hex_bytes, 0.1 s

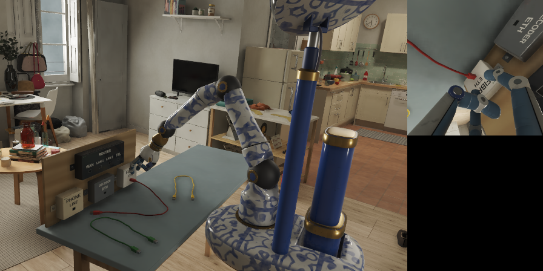R -245 592 1419, -48 86 18, -80 -51 31, 38, tips 0 28 102, 23 13 147, -22 14 147. Base. Camera 710, 2 27 96, 100 -8 0

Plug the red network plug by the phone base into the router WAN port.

92583C82E7D488173DBA9800800800800800800800800800800800800
